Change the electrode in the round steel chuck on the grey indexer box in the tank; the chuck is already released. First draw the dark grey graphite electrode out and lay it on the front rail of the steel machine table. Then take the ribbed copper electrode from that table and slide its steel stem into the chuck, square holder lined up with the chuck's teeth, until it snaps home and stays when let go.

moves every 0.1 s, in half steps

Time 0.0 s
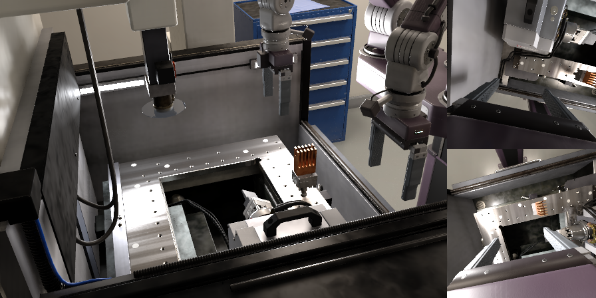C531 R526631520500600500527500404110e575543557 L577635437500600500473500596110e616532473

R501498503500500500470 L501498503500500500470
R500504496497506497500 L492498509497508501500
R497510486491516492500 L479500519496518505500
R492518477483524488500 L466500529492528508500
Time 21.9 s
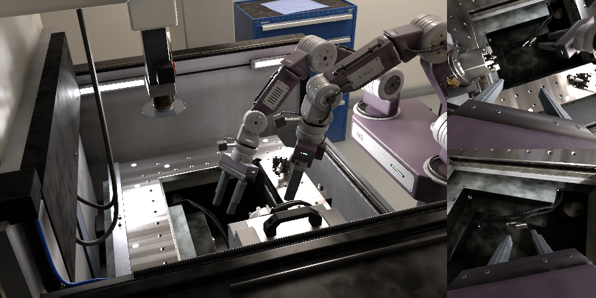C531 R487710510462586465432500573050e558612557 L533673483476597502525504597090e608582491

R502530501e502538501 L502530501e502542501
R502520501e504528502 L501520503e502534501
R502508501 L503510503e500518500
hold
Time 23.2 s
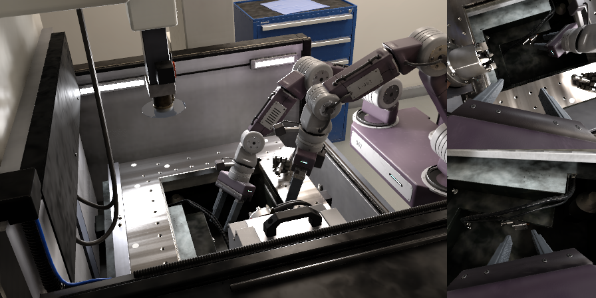C531 R484724507461585465433500574050e555627555 L533678483476597502525505597090e609588491

R482542481498504504500
R487532486
R490522489
R491516492
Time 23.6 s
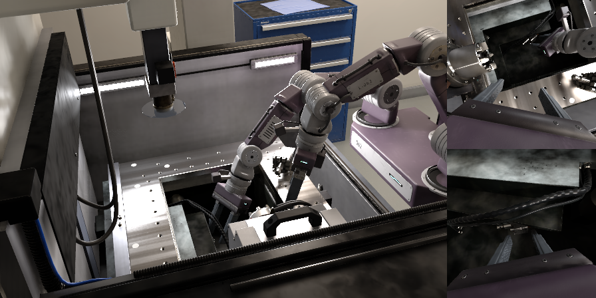C531 R480732504459584465435500576050e553636552 L534678483476597502525505597090e609588491

R491516492
R491516492
R492516492
R495508496
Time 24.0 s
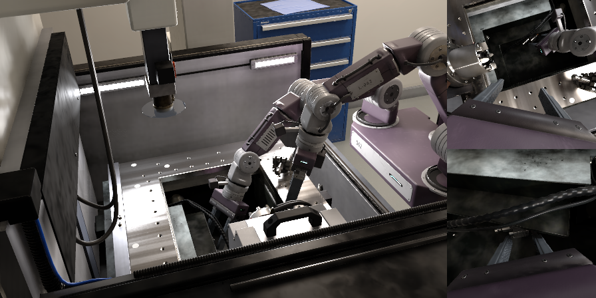C531 R478735502459584465435499576050e552642551 L534678483476597502525504597090e609588491

hold
hold
hold
R502498501500500500460
R502500501500500500460
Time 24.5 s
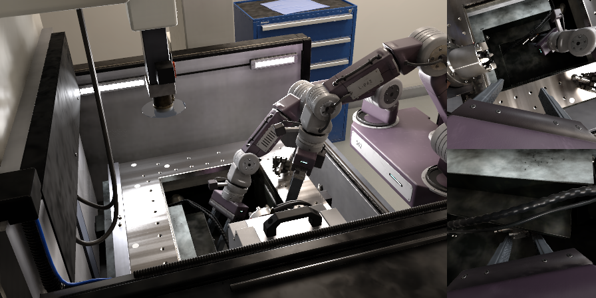C531 R478736502459584465435499576050e552642551 L534678483476597502525504597090e609588491

R502500501500500500460
hold
R502498501500500500490
R502498501500500500490
R506496502501500498490 L502498501502490501465
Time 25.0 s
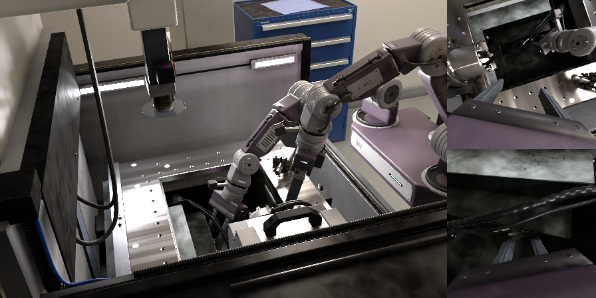C531 R478736502459584465435499576037e552643551 L534678483476597502525504597090e609588491

R508496506502498496500 L502498501506476501500
R516494509505496493500 L502498501509466500500
R520494513505492493500 L504498502509462500500
R523494517508490492500 L504498502509460500500
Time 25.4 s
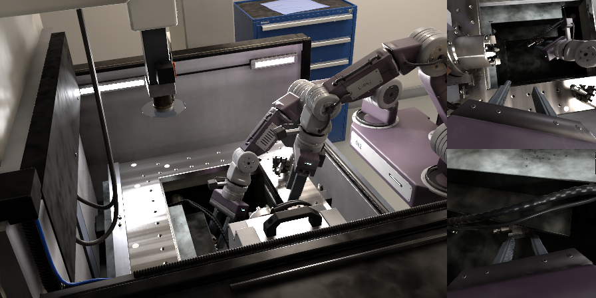C531 R480736503463586466432500574037e552641552 L533678483476597502503499600055e609588491

R524496519508488491500 L504498502509462500500
R526496520509486489500 L502498501511462500500
R528498521511484490500 L502498501511462500500
R530498522511482490500 L502498501509462500500
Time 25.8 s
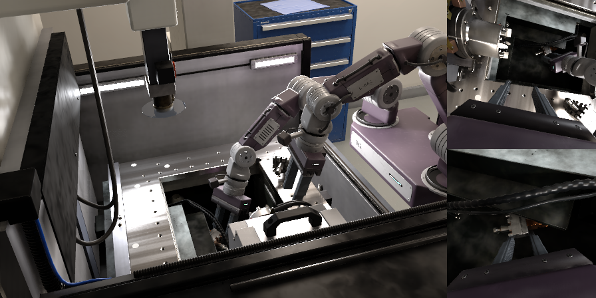C531 R484735507472591468425500566038e552639553 L533678483476597502475492596055e609588491

R530498522510480491500 L502498501509462500500
R529498523512478492500 L502498501509462500500
R529498523512476492500 L502498501509462500500
R530498522511476494500 L504500502509462500500
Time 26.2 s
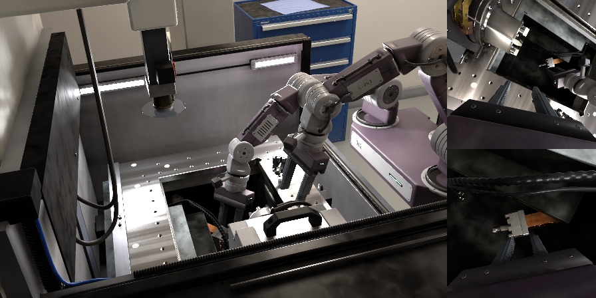C531 R490735511482594471416500554038e551637555 L533678483476597501449486585055e609588491

R529498519509476493500 L504500502511462500500
R527498518509476495500 L502498501511462500500
R523496517508478497500 L502498501509462500500
R523498517506480496500 L502498501509462500500
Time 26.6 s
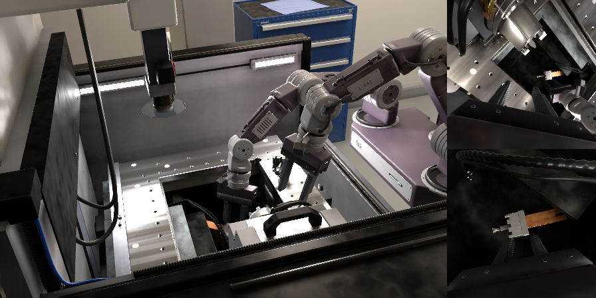C531 R495735514489596474408500539037e551636556 L533678483476597502427481566055e609588491

R521498516505480498500 L502498501509462500500
R519498512505482498500 L502498501509460500500
R515498511505486498500 L504498502509462500500
R512498507503490499500 L504498502509470500500
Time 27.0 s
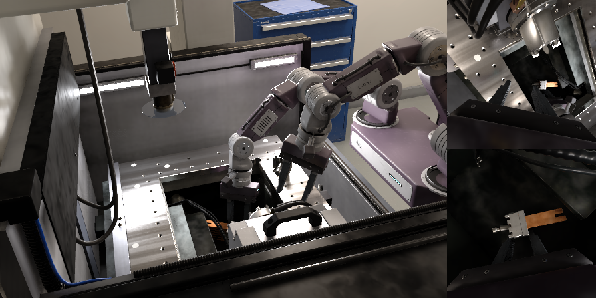C531 R498735517493597475404500527038e551634557 L533678483476597501412478541055e609588491

L502498501
hold
hold
hold
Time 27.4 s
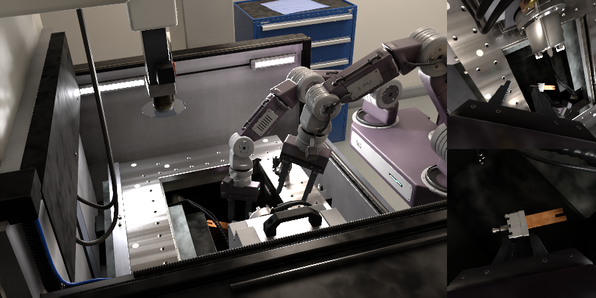C531 R498735517494597475403500525037e551634557 L533678483476597502409477535055e609588491

R504498502500500500517
hold
hold
hold
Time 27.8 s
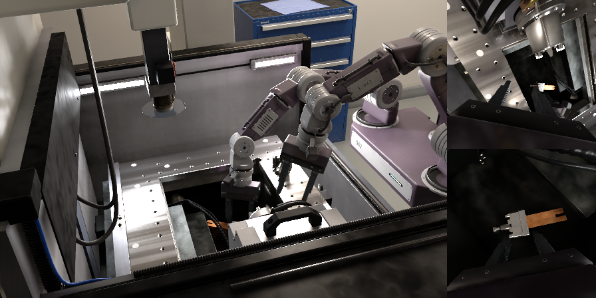C531 R499735517494596475403500525054e551634557 L534678483476597502409477535055e609588491

R499484502 L499500502502492501497
R497462503 L493502506508478501500
R498436506 L489502510513468501500
R499418506 L486502512514466502500
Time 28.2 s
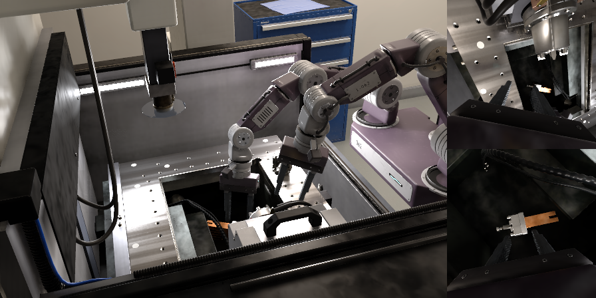C531 R498726518493597475403500525054e553629558 L532679484475597504405475518052e608589491

R503408508 L486502512516466503500
R506406507503500499500 L487502510516466503500
R508404508 L487502510516466503500
R509406508 L487502510514464502500
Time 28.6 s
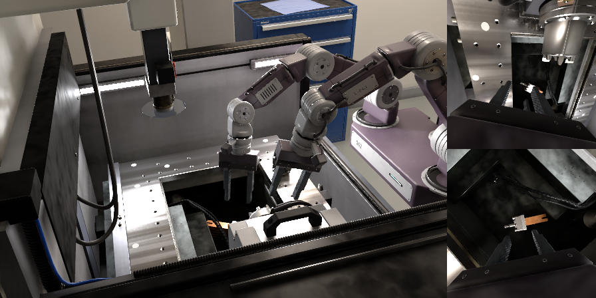C531 R499706519493597476403499525054e557618560 L528680486472596509404473491052e606590490

R511408516 L485502509514464502500
R515412526 L486502512514466502500
R522418540498500499500 L486502512516466503500
R527426553 L484502511516466503500
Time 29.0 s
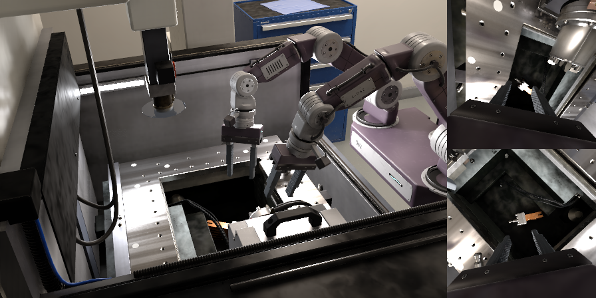C531 R502688526493597475403500525054e563607565 L525680488469594512410475464052e604591490

R532436562496500500500 L484506511514466502500
R535444570496500500500 L481508514514466502500
R535450574496498500500 L478510516514466502500
R535454574496498500500 L472514519514466504500
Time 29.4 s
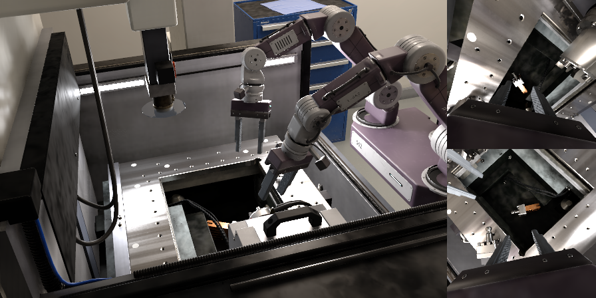C531 R509677540492595471403499525054e573595574 L520683491465593513423480440052e602592490

R537456575496500500500 L466522522515464505500
R538456573496500500500 L461528529516464503500
R533460564496500498500 L454536537514466502500
R525468552496500498500 L442548544514466504500
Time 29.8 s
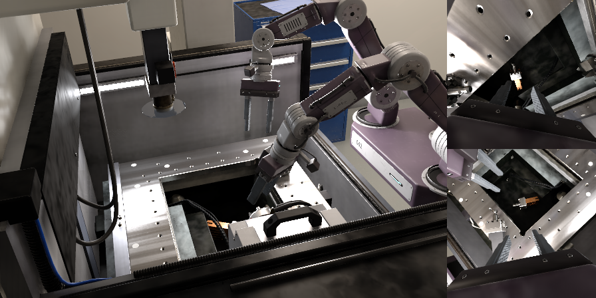C531 R516668554491594467403500525054e583589582 L511690498461591514441486420052e595596492

R517480536 L434558548515466505500
R508492517 L433564549515466505500
L437564545514470504500
L447564536512474503500
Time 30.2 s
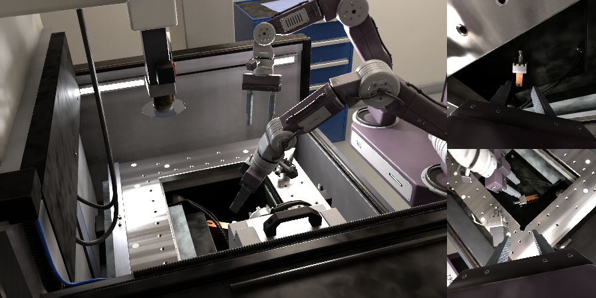C531 R517666557491594467403500525054e585587584 L497704508457589513462495408052e583608497

L458566526509480504500
L464568517507484503500
L471564511506486502500
L479552508506490502500
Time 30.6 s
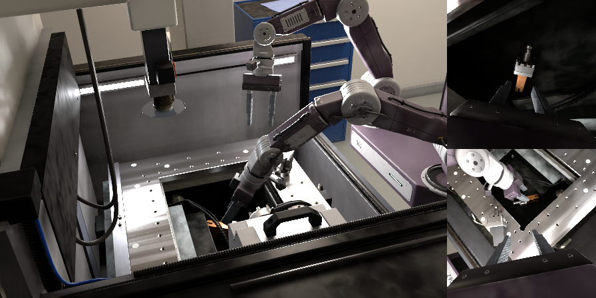C531 R517666557492594467403500525054e585587584 L490718511455588512473500404052e575621500

L487534505503494503500
L495514502
hold
hold
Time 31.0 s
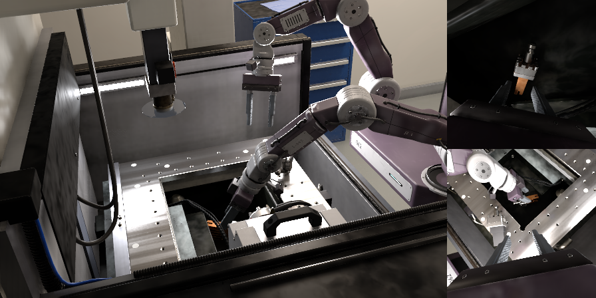C531 R517666557492594467403500525054e585587584 L489721512453588512475500403052e573625500

hold
hold
hold
L501498498
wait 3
L493518501500500500494
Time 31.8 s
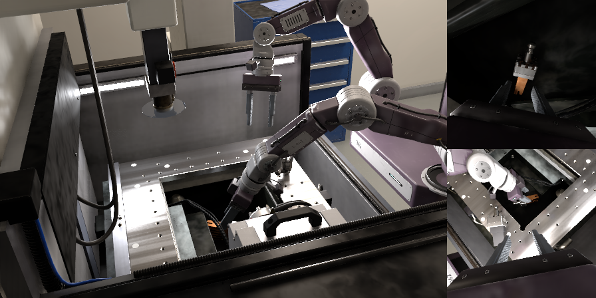C531 R517666557492594467403500525054e585587584 L488721512453588512475500403052e573625500

L484538502501502498500
L481548505499502497500
L481546505
L487536505
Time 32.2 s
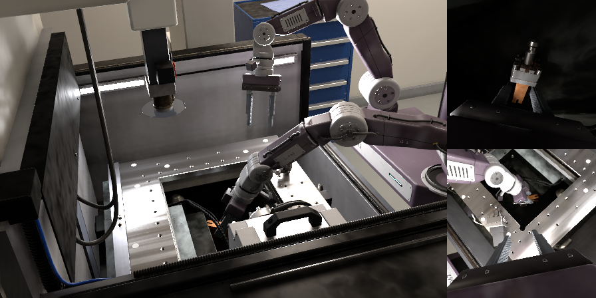C531 R517667557492594467403500525054e585587584 L484731513455589512474500403046e570637501

L492524503
L495516502
L496512500
L498506499
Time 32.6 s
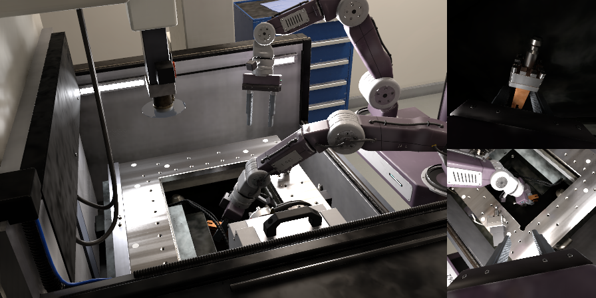C531 R517666557492594467403500525054e585587584 L482735513455588512474500403046e569642501

hold
L503498499
L503498499500500500460
L503498499500500500460
L503498499500500500460
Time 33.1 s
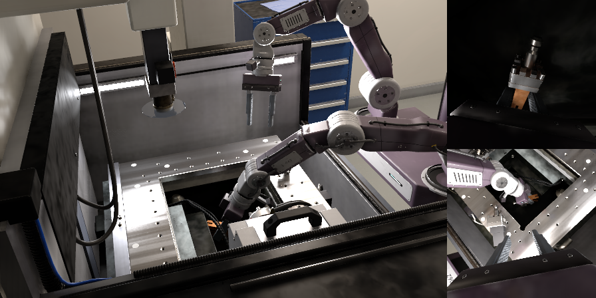C531 R517666557492594467403500525054e585587584 L482735513455588512474500403025e569643501

L503498499500500500475
L503496499
L511490496
L520482493
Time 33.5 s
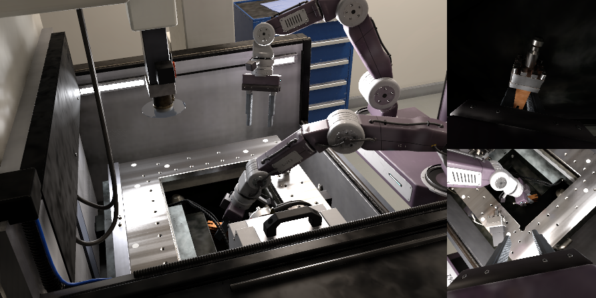C531 R517667557492594467403500525054e585587584 L483735513455588512474500403025e569642501

L531470489
L532456487
L525442491
L514444497
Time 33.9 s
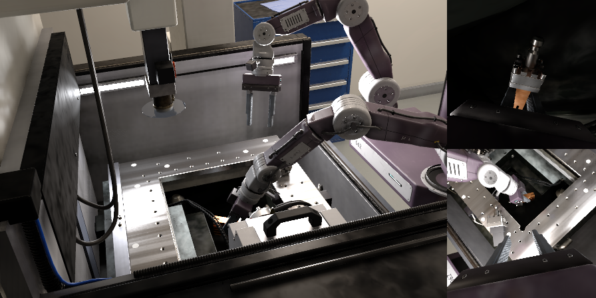C531 R517666557492594467403500525054e585587584 L488727511454588512474500403025e571631500

L505460498
hold
hold
hold
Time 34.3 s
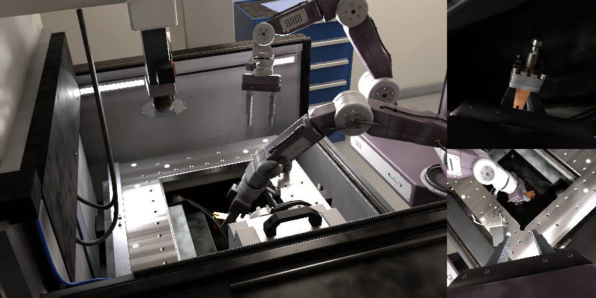C531 R517667557492594467403500525054e585587584 L488725511454588512474500403025e572628500

hold
hold
L507490499499500497500
L509490500
hold
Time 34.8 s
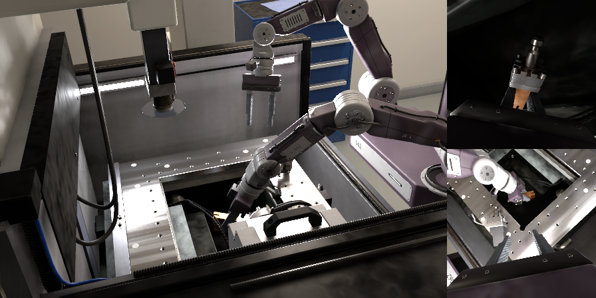C531 R517667557492594467403500525054e585587584 L488725511455588512474500403025e572628500

L506490501
hold
hold
L510470498495512502500
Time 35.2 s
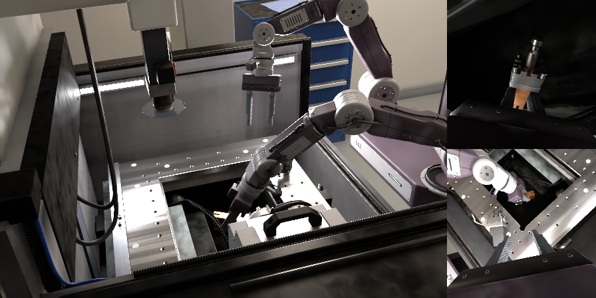C531 R517667557492594467403500525054e585587584 L489725511455588512473499404025e572628500

L513448495491524505500
L517432492488530508500
L519430491487532510500
L518430488487534510500
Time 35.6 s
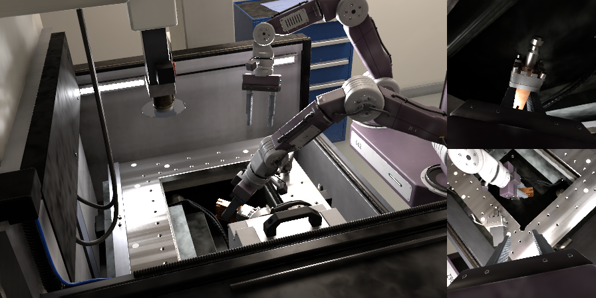C531 R517667557492594467403500525054e585587584 L491714510451586514456490411025e577618498

L518432488487536510500
L518434488486536512500
L520434485486534512500
L522438484487534510500
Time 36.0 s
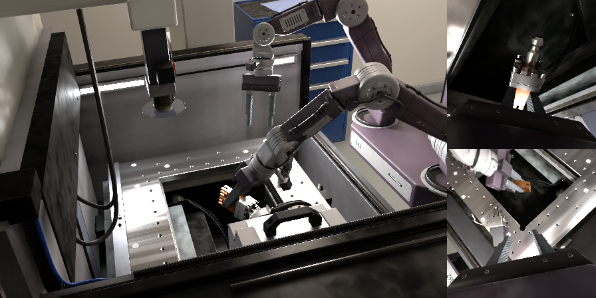C531 R517667557492594467403500525054e585587584 L493701508448583519437477426025e583609495

L523440482487534510500
L524444480484534511500
L526448476484534511500
L526452474486536512500
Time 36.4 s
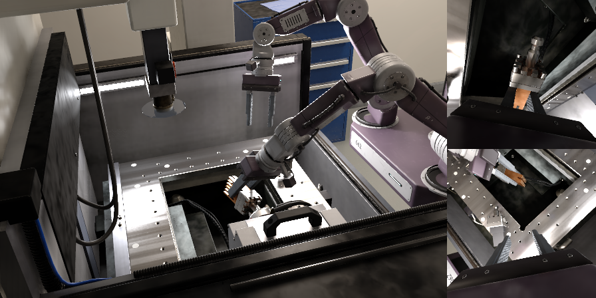C531 R517667557492594467403500525054e585587584 L497690504446581525423465446025e589602492

L528454471486536512500
L528458471484534511500
L525460472486530512500
L522468475490522509500
